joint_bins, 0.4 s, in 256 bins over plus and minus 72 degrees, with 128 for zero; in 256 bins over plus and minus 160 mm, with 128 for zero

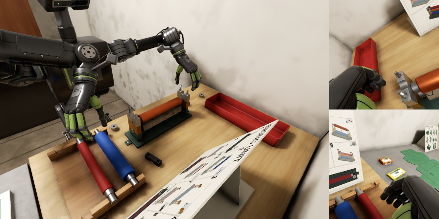R joints 128 22 -111 113 -100 96 -31, 485 -105 986, 36 10 -93, 51 -85 11, 51, tips 15 14 124, 21 80 125, 4 80 125, -13 80 122, -27 83 110. L joints 127 78 -107 122 77 -81 55, 431 344 961, -1 0 -100, -98 -19 1, 74, tips 15 -2 125, 21 -92 125, 4 -91 125, -12 -92 121, -28 -93 108. Torso joints 287. Base. Camera 867 -193 1321, -59 55 -60, 67 75 3

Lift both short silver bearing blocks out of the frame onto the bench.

130 124 132 125 131 120 103 158 128 126 128 128 130 128 128 131 128 128 132 128 128 131 128 136 119 123 122 136 130 124 198 128 128 128 128 128 128 128 128 128 128 128 128 128 128 128 127 128 128 128
